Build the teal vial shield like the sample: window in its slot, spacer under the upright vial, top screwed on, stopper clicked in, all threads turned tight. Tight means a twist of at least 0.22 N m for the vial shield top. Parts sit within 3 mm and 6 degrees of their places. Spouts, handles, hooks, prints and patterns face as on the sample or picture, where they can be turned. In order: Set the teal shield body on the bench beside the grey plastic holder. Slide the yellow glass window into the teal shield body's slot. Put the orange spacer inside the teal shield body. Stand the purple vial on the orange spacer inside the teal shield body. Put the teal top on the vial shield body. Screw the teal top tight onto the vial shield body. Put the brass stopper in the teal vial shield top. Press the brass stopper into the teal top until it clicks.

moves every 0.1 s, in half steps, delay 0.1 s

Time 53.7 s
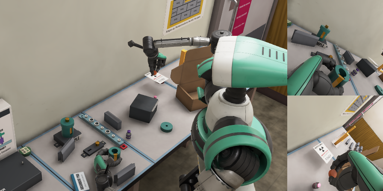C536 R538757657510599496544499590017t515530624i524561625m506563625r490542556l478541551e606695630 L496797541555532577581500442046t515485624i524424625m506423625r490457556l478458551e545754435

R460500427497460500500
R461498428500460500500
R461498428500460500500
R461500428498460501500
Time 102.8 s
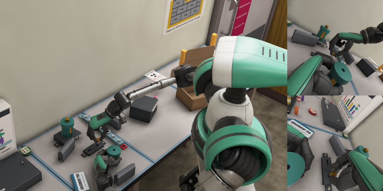C536 R478790564501600502404501472008t516533624i523553625m506559625r490540563l479539557e571733618 L496796541555532577582500442041t515482624i523427625m506425625r490457556l478458551e545754435

R533434459499478498500t501521493i498491496m500487494r500500497
R543454446499470498500r500500497l500500498
R549476438500466500500l500500498
R552492435500464500500r500501497l500500498
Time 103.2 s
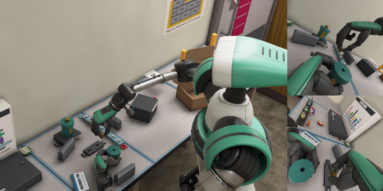C536 R484779557501600502409501459008t515533624i523553625m507559626r490540560l479539554e571729620 L495796541555532577582500442041t515482624i523427625m506425625r490457556l478458551e545754435

R552496438499464498500
R544494447499470498500
R532492460500478500500i498492497m498486493r500501499l500501499
R519494476500488500500
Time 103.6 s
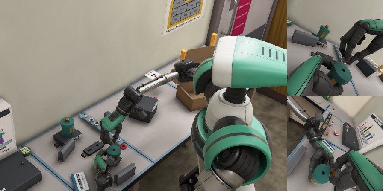C536 R494778545500600502421502439008t515533624i523553625m507559626r490541558l479539552e571729620 L495796541555532577582500442041t515482624i523427625m506425625r490457556l478458551e545754435

hold
Rr499501499l500501499
R500498500
hold
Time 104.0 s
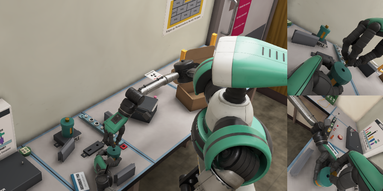C536 R496777542500600502424502435007t516534624i523553625m504559626r490542556l478541551e571730620 L496796541555532577582500442041t515482624i523427625m506425625r490457556l478458551e545754435

Rt500519493i499493497r500501499l500501500
hold
R502504499
R503512497500498500500
R505516496t499519493m501485493r500501500
R503516497
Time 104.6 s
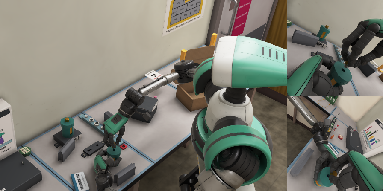C536 R496778542500600502425502434006t515534624i523552624m504559626r490543556l478542551e571730620 L496796541555532577582500442041t515482624i523427625m506425625r490457556l478458551e545754435

R500514500
R500512500
R500508500i499496498m499484491
R500508500500500500500
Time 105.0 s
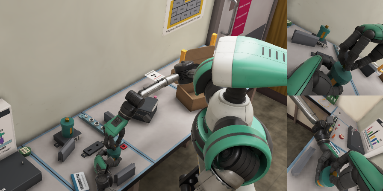C536 R497780542500600502425501434006t514534624i523551624m506559626r490543556l478542551e571731619 L496796541555532577582500442041t515482624i523427625m506425625r490457556l478458551e545754435

hold
hold
hold
R499492498
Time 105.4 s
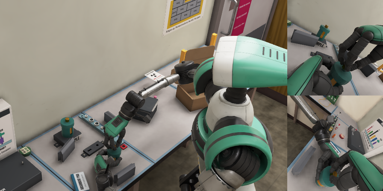C536 R497781542500600502425502434006t514533624i523550623m504558625r490543556l478542551e571731619 L496796541555532577581500442041t515482624i523427625m506425625r490457556l478458551e545754435

R499486498t500521492i499498499
R499488498
hold
hold
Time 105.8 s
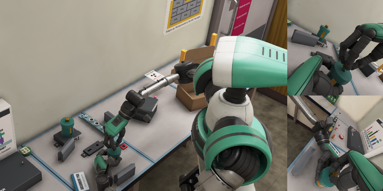C536 R497780542500600502425501434006t514534624i523551624m504559625r490543556l478542551e571731619 L496796541555532577582500442041t515482624i523427625m506425625r490457556l478458551e545754435

R500500500501500502500t499519493i499496499m502484491
R503504500
R503508500
R502508499i500498499m498485493
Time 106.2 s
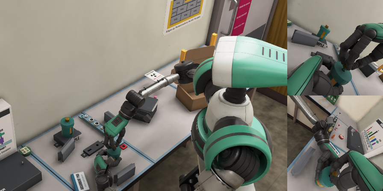C536 R497780542499600503425501434006t513534624i523551624m508560625r490543556l478542551e571731620 L496796541555532577582500442041t515482624i523427625m506425625r490457556l478458551e545754435

R500504500
Rt504520493i500501500m497483492
Rt504519493m498481490
hold
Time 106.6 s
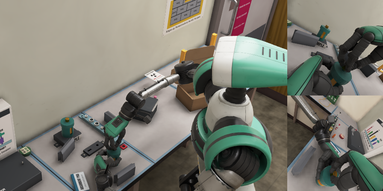C536 R497781542499600503425501434006t512534623i523550624m507561626r490543556l478542551e572731619 L495796541555532577582500442041t515482624i523427625m506425625r490457556l478458551e545754435

Ri499499500m497482491
R502502499
R502508499t505520493m495483491
R500510500t502510497i500499500m499491496
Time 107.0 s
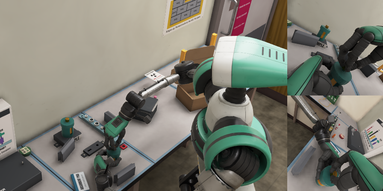C536 R497781542499600503425501434007t512534623i523551624m507561626r490543556l478542551e572731619 L495796541555532577582500442041t515482624i523427625m506425625r490457556l478458551e545754435

Rt499500500m503500500
Rt497499500i500499499m505502501
Rt497499499i500501499m503502500
Rt498499500i500503500m501502500
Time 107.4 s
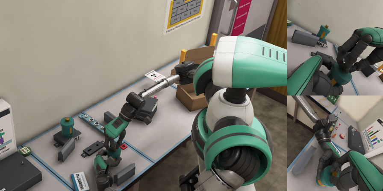C536 R497782542499600502425501434009t513532624i523551624m509562626r490543556l478542551e572731619 L496796541555532577582500442041t515482624i523427625m506425625r490457556l478458551e545754435

Rt499498500i500504500m501503500
Rt501492500i501515501m499508500r500498503l501498502
Rt502492500i501517501m498506500r500499503l500499503
R500500500t502495500i500515501m497503499r500498507l501498506
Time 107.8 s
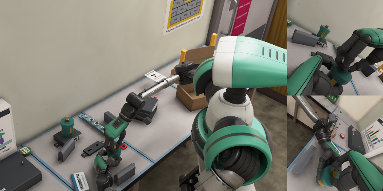C536 R497783542499600503425501434022t513527624i524561624m509567626r490542557l478541552e572731619 L496796541555532577582500442041t515482624i523427625m506425625r490457556l478458551e545754435

Rt502500501i500505501r500500504l500500504
Ri500499500r500499502l500500502
Rt501501500m499500500r500500502l500500502
hold
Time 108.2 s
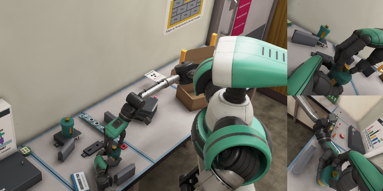C536 R497783542499600503425501434029t515525625i524569625m507568625r490541562l478540557e572731619 L496796541555532577582500442041t515482624i523427625m506425625r490457556l478458551e545754435

hold
Rr500500502l500500501
R500496500
R500486500e495490504
R500476500r500499501l501499501
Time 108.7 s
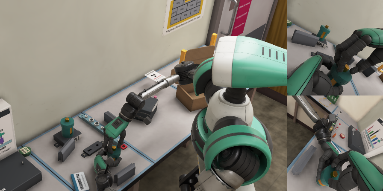C536 R497782542499600502425501434028t515525624i524568625m506569625r490541565l478540559e572731619 L495796541555532577582500442041t515482624i523427625m506425625r490457556l478458551e545754435

R500466500
R500458500
R500460500
R500470500
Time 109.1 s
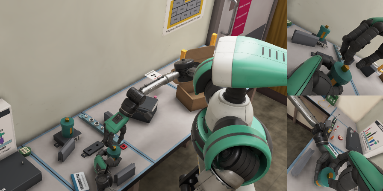C536 R497775542499600502425501434028t515525624i524568625m506569625r490540566l479539559e571729620 L495796541555532577582500442041t515482624i523427625m506425625r490457556l478458551e545754435

R500482500
hold
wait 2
Rt504502501i500504501
Rt528515498i501519501m500514504r500499505l500500501
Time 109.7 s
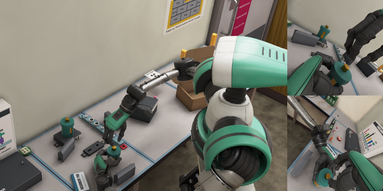C536 R497772542499600503425501434028t515525624i524568625m506569625r490540566l479539559e570728621 L496796541555532577582500442041t515482624i523427625m506425625r490457556l478458551e545754435

Rt547534485i502546493m500541503r498509535l500500514
Rt547552468i502565476m499570487r493551554l492522540
Rt522559457i501551475m498566476r492596531l482564537
Rt495549462i500529479m498544473r494595497l478577514
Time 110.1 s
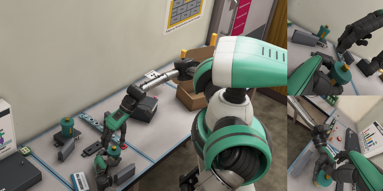C536 R497772542499600502425501434041t561555612i526613620m506609628r488548602l479540577e570728621 L496796541555532577582500442041t515482624i523427625m506425625r490457556l478458551e545754435

Rt486530476r498558477l487562487
Rt492510492i499500500m500505495r501516489l496527484
Rt497494505i494478518m499484512r501496503l501507494
Rt495479513i491445529m499430521r502455520l503480512
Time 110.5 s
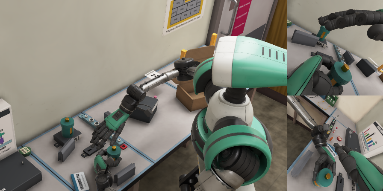C536 R497772542499600502425501434029t559603574i526641600m504653602r482642600l459619589e570728621 L496796541555532577582500442041t515482624i523427625m506425625r490457556l478458551e545754435

Rt484465513i492420522m501398490r505413502l512439511
Rt472456503i497429507m502414461r506411465l517423482 Lt503456483i499522494
Rt471462494i500458497m503459456r506444447l514443460
Rt479476494i501483496l509478462
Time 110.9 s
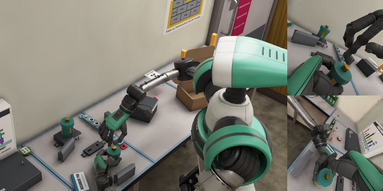C536 R497772542499600502425501434000t538564587i517557627m505547591r489546592l471547589e570728621 L496796541555532577582500442041t515482624i523427625m506425625r490457556l478458551e545754435

Rt490490496i500496499m501498493
Rt497497499i500498500m500500495r500500496l501500495
R502500499t498498499i500499500l500500498
R501502502497502503500i500499500m500500497
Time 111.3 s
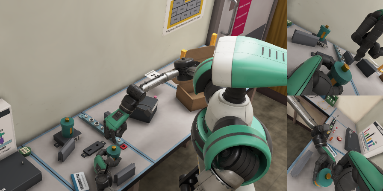C536 R497772542499600502425501434000t523547581i517549625m506543577r490540567l477539561e570728621 L495796541555532577582500442041t515482624i524427625m506424625r490457556l478458551e545754435

R501504502492502506500t498498499i500498499
R502506506485500510500
R501508507482498513500
R502510509479498512500
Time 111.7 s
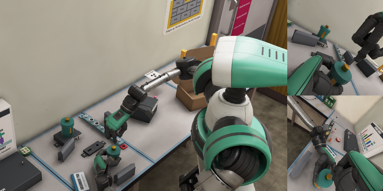C536 R497773542496600497425495435000t521544580i517546624m506543574r490540566l477539560e573726622 L495796541555532577582500442041t515482624i524427625m506424625r490457556l478458551e545754435

R501510507479500512500
R501510507479500512500i500502501
R502512506480498514500
R502514506482498513500
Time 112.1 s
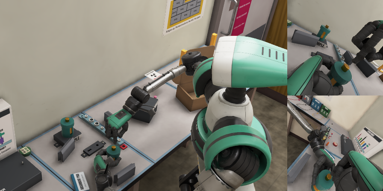C536 R496775543487598483426479436000t521544580i518546624m506543574r490540566l477539560e580721626 L495796541555532577582500442041t515482624i524427625m506424625r490457556l478458551e545754435

R501518504485498510500
R500520503491500505500
R501522502
R503518500
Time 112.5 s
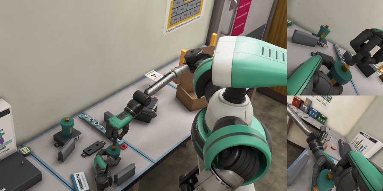C536 R496779544481594473429468438000t521544580i518548625m506543574r490540566l477539560e582719627 L495796541555532577582500442041t515482624i524427625m506424625r490457556l478458551e545754435

R503516500
R503520500500500500500
R503526500i499501500
R503532500
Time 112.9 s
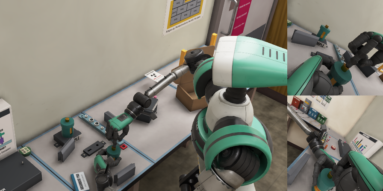C536 R496780544479594472429466438000t521544580i518547624m506543574r490540566l477539560e583720627 L496796541555532577582500442041t515482624i524426625m506424625r490457556l478458551e545754435

R504536502
R503536503i499501501
Ri499504502
Ri499503501
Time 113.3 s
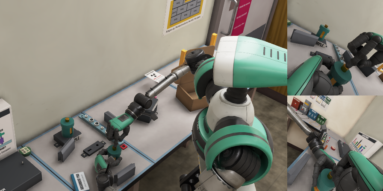C536 R497780544478593471430464439000t521544580i518545623m506543574r490540566l477539560e583720627 L496796541555532577581500442041t515481624i524426625m506424625r490457556l478458551e545754435

Ri499506502
Ri499505502
R497538503i498507502 Lt504457483m499522492
R497542503
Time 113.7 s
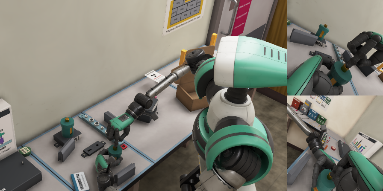C536 R497780544478593471430464439000t521544580i518543623m506543574r490540566l477539560e583720627 L497796542555532577581500442041t515482624i524426625m506424625r490457556l478458551e545754435

R497546503
Ri498508503
hold
Ri498510504
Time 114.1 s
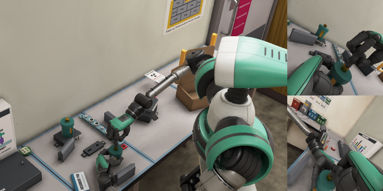C536 R497780544478593470430464439000t521544580i518542622m506543574r490540566l477539560e583720627 L498796542555532577581500442041t515482624i524426625m506424625r490457556l478458551e545754435

Ri498511504
R495544507i497512504 Lt503465489i498519495m500518494
R494534505i497513504 Lt501486498i499507499m500507499
R494520505i497514504 Lt500501500i500499500m500499500
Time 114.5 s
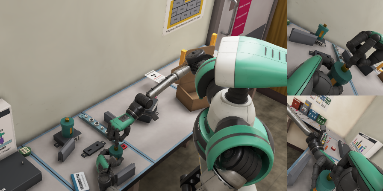C536 R498780544479593470430464439000t521544580i518542622m506543574r490540566l477539560e583720627 L498796541555532577581500442042t515482624i524426625m506424625r490457556l478458551e545754435

R493502504i498512503 Lt500501500i500499500
R493482504i497513503 Lt500501500i500498500m500498500
R496454501i498512503 Lt500501500i500498500m500498500
R502430499i499503501 Lt499503499i500495500m500495500r500500501l500500501
